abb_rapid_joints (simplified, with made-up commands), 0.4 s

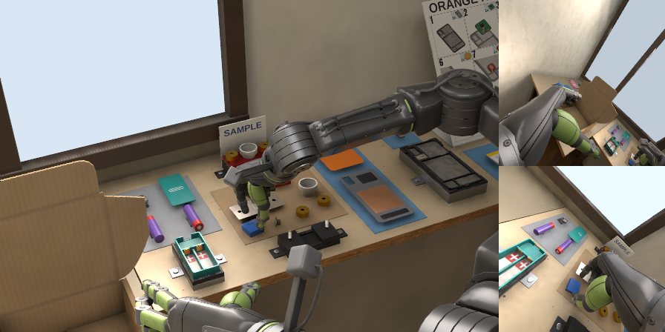R joints 94 2 -95 73 56 -81 85, 587 54 40, 4 -1 -100, 98 -18 4, 20, tips 15 22 124, 15 71 125, 6 43 74, -10 40 66, -22 39 60. L joints -18 54 94 142 89 -90 88, 276 405 289, 76 -53 -38, -60 -79 -9, 96, tips 15 12 123, 21 -106 124, 4 -106 125, -13 -107 122, -28 -104 102. Torso joints 272. Base. Camera -271 795 900, 63 -54 -56, -67 -74 -4
T_ROB_R: MoveAbsJ [94.0,2.3,-95.2,73.0,56.3,-81.3,85.2], v10, fine, tool0;
T_ROB_R: g_MoveTo 20.4;
T_ROB_R: Set_thumb [15.0,21.9,124.5];
T_ROB_R: Set_index [15.3,71.4,125.3];
T_ROB_R: Set_middle [6.2,43.3,74.1];
T_ROB_R: Set_ring [-9.9,40.3,66.1];
T_ROB_R: Set_little [-21.6,39.0,59.7];
T_ROB_L: MoveAbsJ [-17.9,53.5,94.0,142.0,89.0,-90.1,87.9], v10, fine, tool0;
T_ROB_L: g_MoveTo 96.0;
T_ROB_L: Set_thumb [15.0,12.0,123.1];
T_ROB_L: Set_index [21.1,-105.7,124.2];
T_ROB_L: Set_middle [4.0,-106.2,125.3];
T_ROB_L: Set_ring [-12.6,-106.9,121.5];
T_ROB_L: Set_little [-28.2,-104.4,102.2];
Set_torso [272.5];
Set_base [0.0,0.0,0.0];

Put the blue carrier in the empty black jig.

T_ROB_R: MoveAbsJ [93.6,2.2,-95.3,72.9,56.1,-81.1,85.2], v10, fine, tool0;
T_ROB_R: g_MoveTo 21.6;
T_ROB_R: Set_thumb [14.8,21.6,124.7];
T_ROB_R: Set_index [15.1,72.1,125.7];
T_ROB_R: Set_middle [6.1,43.2,73.3];
T_ROB_R: Set_ring [-9.9,40.3,66.2];
T_ROB_R: Set_little [-21.3,39.0,59.8];
Set_base [0.0,-0.1,0.0];
